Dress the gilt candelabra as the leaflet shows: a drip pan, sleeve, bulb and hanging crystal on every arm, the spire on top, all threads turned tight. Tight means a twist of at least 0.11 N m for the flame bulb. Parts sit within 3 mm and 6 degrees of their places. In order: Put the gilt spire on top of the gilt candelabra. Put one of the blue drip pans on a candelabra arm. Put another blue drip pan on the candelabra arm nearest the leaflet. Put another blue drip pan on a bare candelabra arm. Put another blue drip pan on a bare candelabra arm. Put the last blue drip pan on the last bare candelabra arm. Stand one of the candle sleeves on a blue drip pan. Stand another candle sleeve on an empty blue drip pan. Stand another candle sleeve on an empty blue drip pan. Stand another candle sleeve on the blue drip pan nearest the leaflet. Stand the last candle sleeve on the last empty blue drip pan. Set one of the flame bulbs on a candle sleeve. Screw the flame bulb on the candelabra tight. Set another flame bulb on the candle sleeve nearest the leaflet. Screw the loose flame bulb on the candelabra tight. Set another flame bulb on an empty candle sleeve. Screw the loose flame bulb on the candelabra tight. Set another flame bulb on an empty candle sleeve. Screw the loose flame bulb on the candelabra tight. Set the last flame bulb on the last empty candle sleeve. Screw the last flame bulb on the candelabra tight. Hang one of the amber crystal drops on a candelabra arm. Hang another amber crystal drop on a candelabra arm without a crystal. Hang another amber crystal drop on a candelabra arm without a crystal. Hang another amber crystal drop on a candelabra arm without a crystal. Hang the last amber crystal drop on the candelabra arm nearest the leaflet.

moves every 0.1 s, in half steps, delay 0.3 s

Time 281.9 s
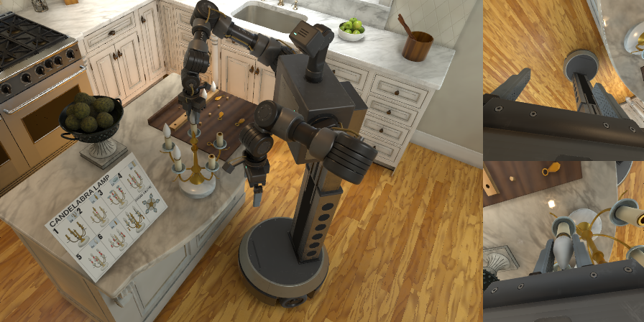C547 R454764554500600501575501433030e464675611 L515729432500600500477500597110e568656400

hold
hold
hold
R502500501500500500516
hold
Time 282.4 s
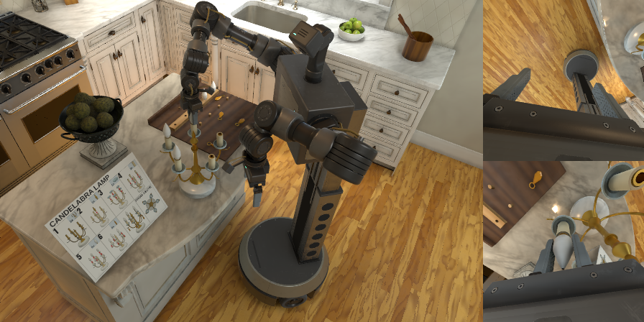C547 R454764554500600501554500416030e464675611 L514729432500600500477500597110e568656400

hold
hold
hold
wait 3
R502492501
R502484501
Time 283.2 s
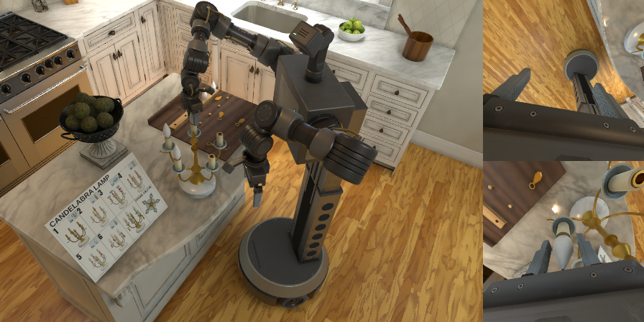C547 R454764554500600500554500416046e464675611 L515729432500600500477500597110e568656400

R500468500
R500454500e522458499
R500438500500498500500e532438499
R501424503500496500500e537438502
R503414510500494500500
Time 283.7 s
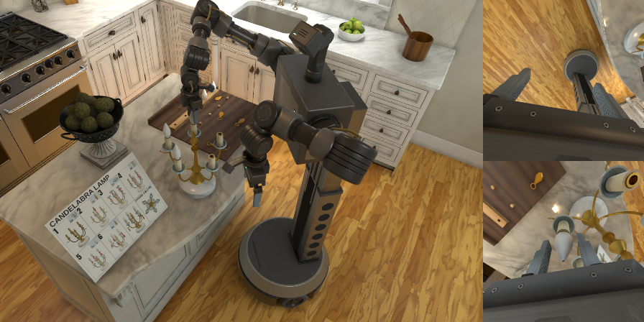C547 R454756554500600501554500416046e467670611 L514729432500600500477500597110e568656400

R504416520500492500500e543446517
R503438541500490500500e539456535
R504462563500490500503e532474554
R505494578500490500500
R502520585500490500500
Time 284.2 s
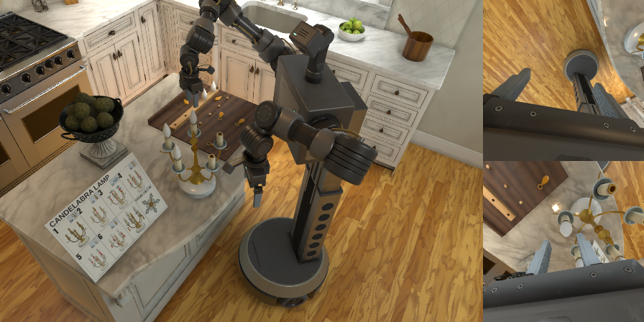C547 R455737560500600500560500420046e477656616 L515729432500600500477500597110e568656400

R501542589501490498500
R503554590501490498500
R502562592500490500500e509540577
R501564594502488501500
R501564594502488501500
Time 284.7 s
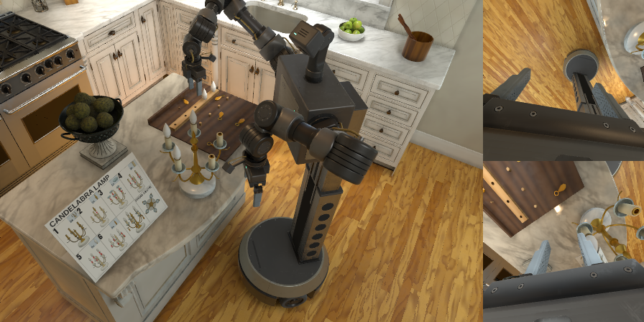C547 R456745582500600500567500426049e480661636 L515729432500600500477500597110e568656399

R499566593500488500503
R499566595500490500500
R499566595500490500500
R497564594502490501500e531552564
R496564596502490501500e535550559
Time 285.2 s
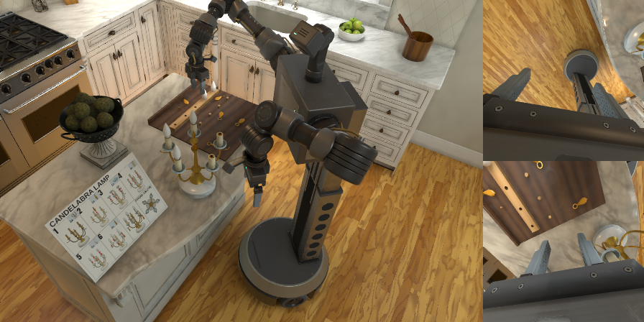C547 R455763607500600500574500433052e484675656 L515729432500600500477500597110e568655399

R497560594500490500500e537552557
R498560597500490500500e542554557
R496562598501490503500e541562552
R496560598501490503503e542566549
R495558600502490501500e541564542
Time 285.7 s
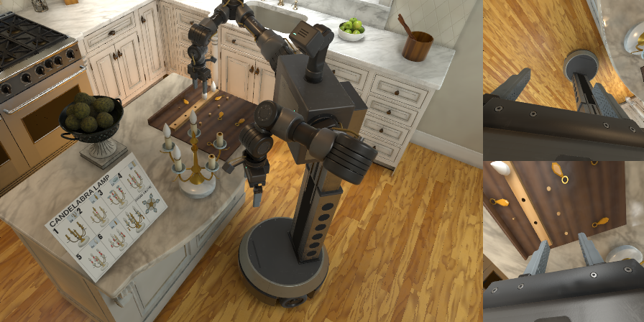C547 R455780633501600500581499441052e494689672 L515729432500600500477500597110e568656399

R497556601500490500500e541556535
R496556598500490500500e533550526
R497556599502492501500e529542521
R497552594502492501500e525542519
R498546586501492503500
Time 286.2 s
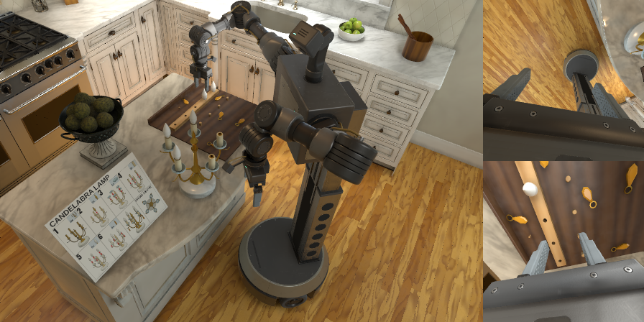C547 R454795659501600499586499449055e504705683 L515729432500600500477500597110e568656399

R498540571501494503500
R498532554501496503500
R499522534
R499512521500498500500
R499506510
